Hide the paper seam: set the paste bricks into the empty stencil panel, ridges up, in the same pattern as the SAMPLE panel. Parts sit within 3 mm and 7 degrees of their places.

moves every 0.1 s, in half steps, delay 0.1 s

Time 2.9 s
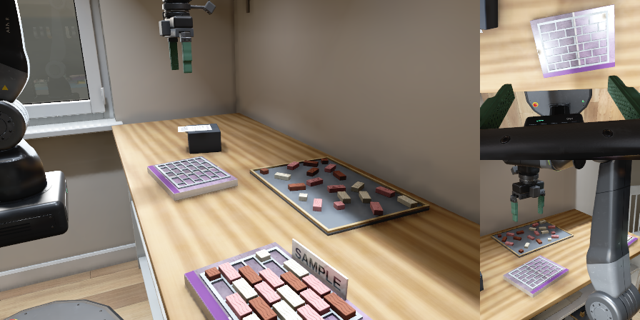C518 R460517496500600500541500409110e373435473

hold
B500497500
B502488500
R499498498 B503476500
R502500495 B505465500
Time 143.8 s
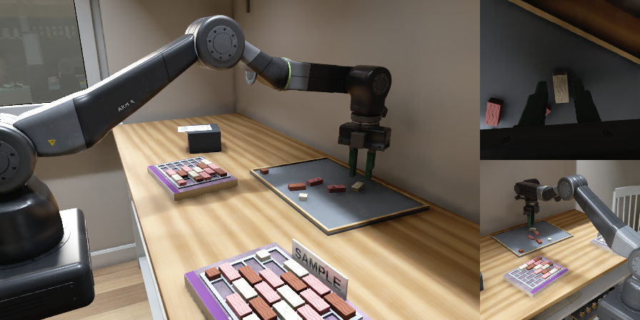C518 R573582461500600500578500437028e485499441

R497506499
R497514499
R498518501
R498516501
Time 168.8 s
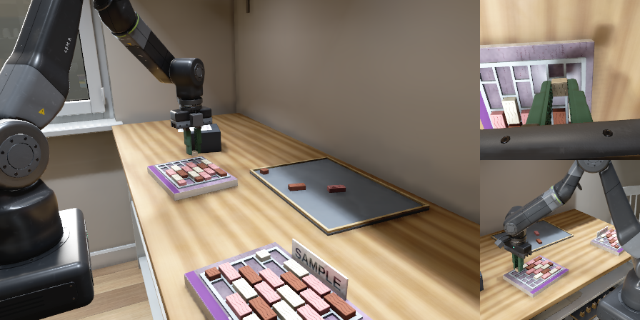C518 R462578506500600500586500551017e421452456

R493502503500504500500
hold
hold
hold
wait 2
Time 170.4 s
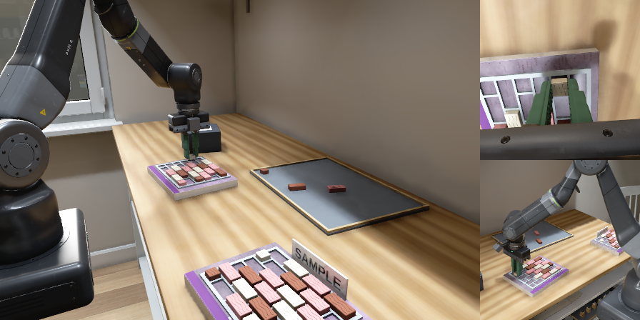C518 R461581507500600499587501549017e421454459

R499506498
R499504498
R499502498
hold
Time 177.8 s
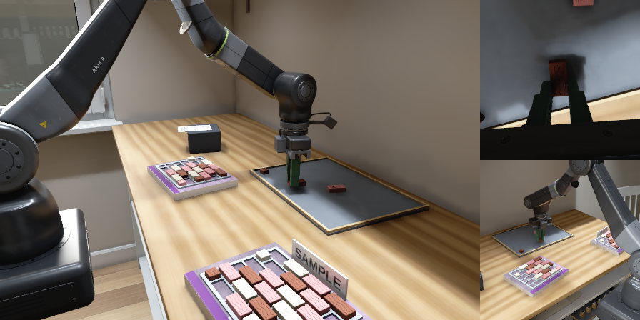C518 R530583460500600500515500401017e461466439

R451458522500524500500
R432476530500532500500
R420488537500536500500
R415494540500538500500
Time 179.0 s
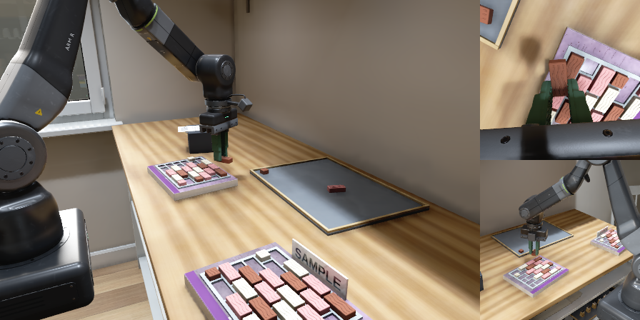C518 R482574483500600500444500417017e430449445

R413504541500538500500
R414510538500538500500
R425514533503536501500
R440514527503530501500
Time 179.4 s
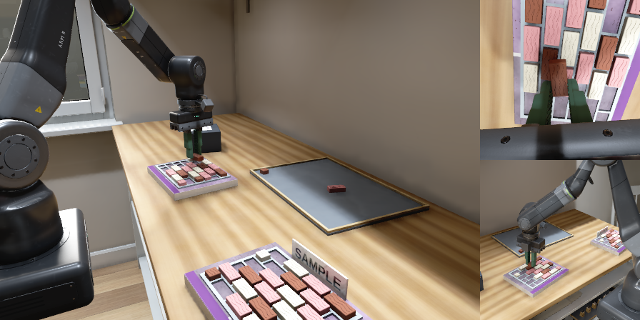C518 R463576492500600499422500437017e420448449

R462510517501520502500
R479508507500512500500
R492504501
hold
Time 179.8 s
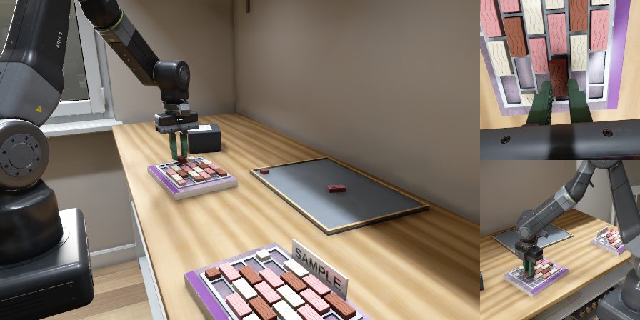C518 R454578497500600500413500451017e416448452

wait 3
R501498497
hold
R501498497
hold
hold
R499506498
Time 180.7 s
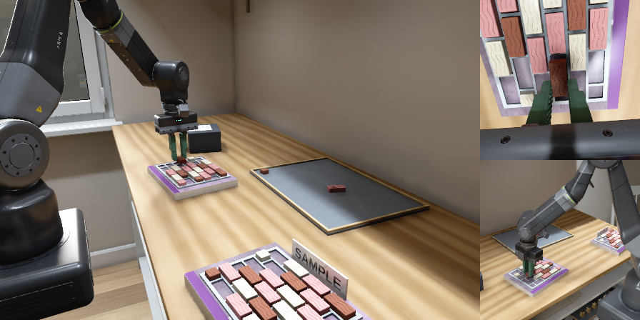C518 R454578497500600500413500451017e416448452

R498512496
R498514496
R499510498
R499508498
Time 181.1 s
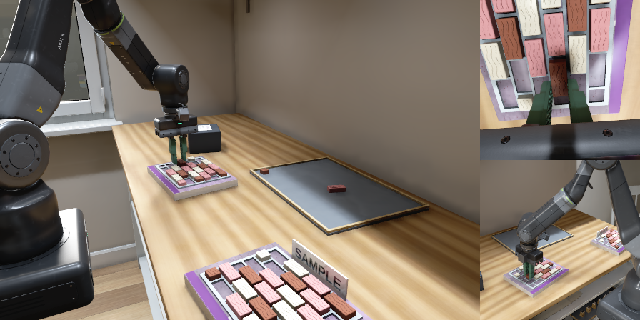C518 R454581497500600500413500451017e417449453

R499508498
R499506498
hold
R501500497
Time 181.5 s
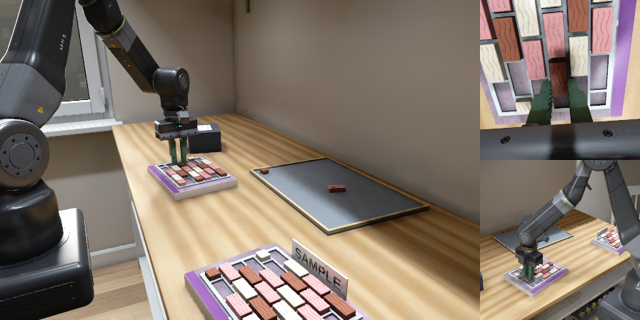C518 R454583497500600500413500451017e417450454

hold
hold
hold
R499498498500500500511
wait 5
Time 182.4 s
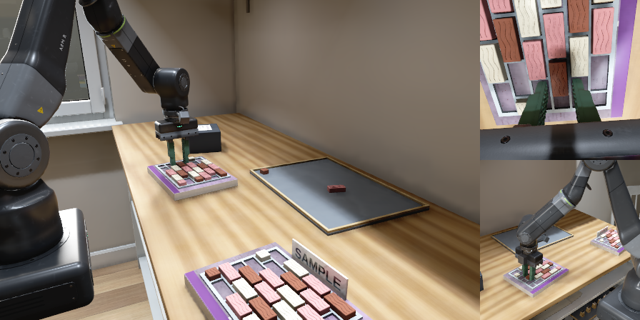C518 R454583497500600500413500451028e417450454

R499494498
R499484498
R508474494500496500500
R523468488500490500500
R546470480500482500500
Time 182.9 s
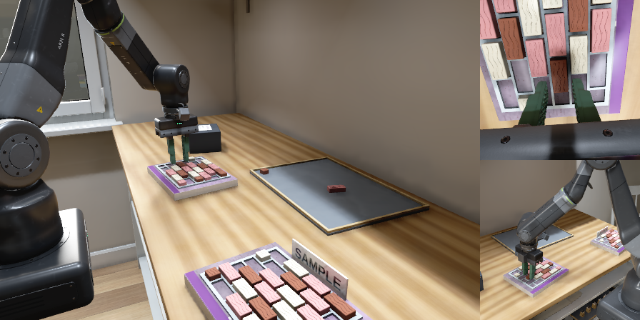C518 R455580496500600500413500450028e417449452

R570478469500476500500
R586488462500472500500
R596496460500468500500
R600498458500468500500
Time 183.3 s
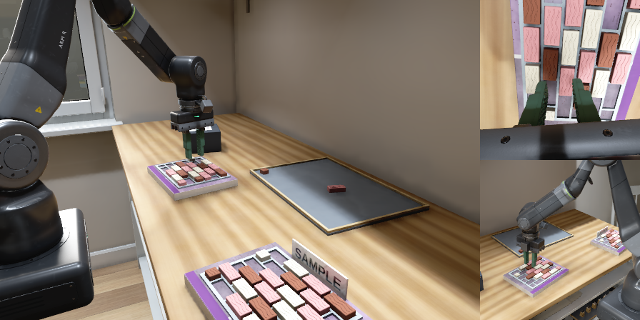C518 R468575491500600500423500436028e423448448

R601498456500468500500
R601498457500468500500
R601498457499468498500
R601498457499468498500
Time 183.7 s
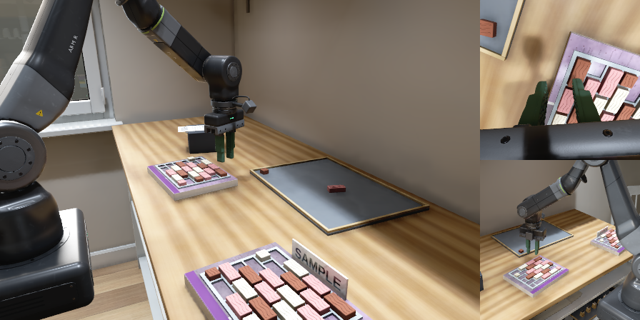C518 R491575482499600500441500419028e435452446

R599496456499468498500
R599496456499468498500
R600498458500468500500
R602498459502468499500
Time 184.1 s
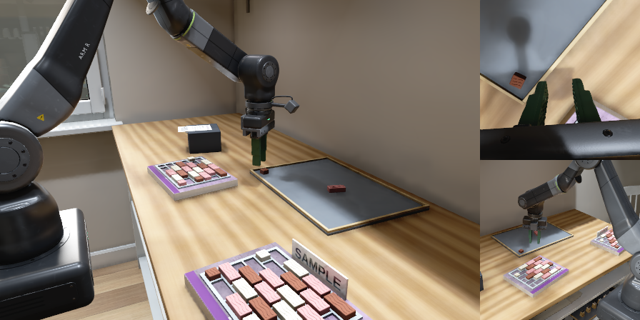C518 R513575473499600500462500407028e448457443

R601500457501468497500
R599506456499468498500
R596514460500468500500
R589520463500470500500
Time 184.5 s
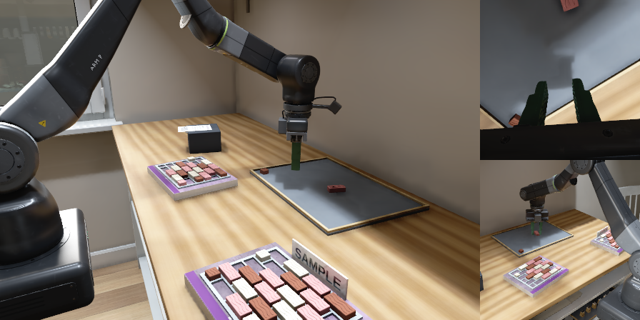C518 R535575464499600500486500401028e461466440

R578524468499472498500
R557522475499478498500
R531516486499488498500
R513510494501494497500
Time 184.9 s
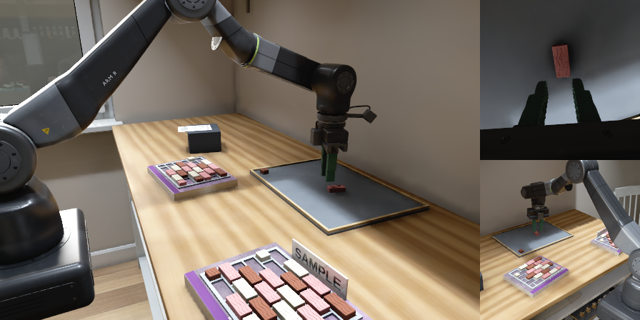C518 R552580457499600500507500400028e473478438

hold
R499500498500500500500
R497498499
hold
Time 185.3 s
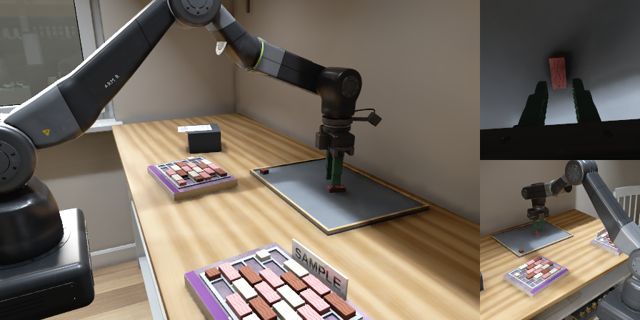C518 R554582456500600500509500400028e474479438

hold
R498498501
R496498502
hold
hold
